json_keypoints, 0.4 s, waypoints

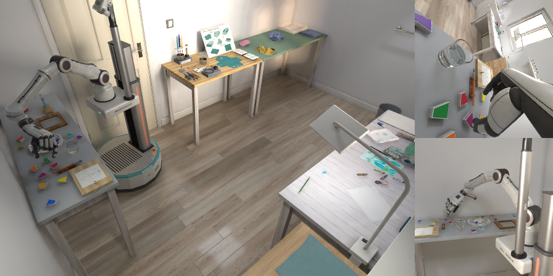R 693 382 107, 37 36 -86, -67 74 2, 49, tips 21 18 176, 21 114 178, 9 62 105, -14 57 94, -30 55 85. Base. Camera 939 1868 1196, -58 -51 -64, -66 75 0
{"arm": {"points": [649.1, 338.6, 210.3, 716.3, 356.2, 106.6, 670.1, 407.2, 108.1], "thumb": [20.8, 18.0, 176.3], "index": [21.5, 114.1, 177.7], "middle": [8.8, 62.1, 105.3], "ring": [-13.7, 56.7, 94.0], "little": [-30.5, 55.5, 84.5]}, "base": [0.0, 0.0, 0.000]}

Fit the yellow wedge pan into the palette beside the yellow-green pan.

{"arm": {"points": [656.7, 462.3, 149.9, 731.7, 523.4, 71.1, 673.2, 558.9, 72.8], "thumb": [21.4, 19.5, 176.3], "index": [21.5, 112.7, 177.7], "middle": [8.8, 62.1, 105.4], "ring": [-13.7, 56.6, 94.1], "little": [-29.8, 55.6, 83.8]}}
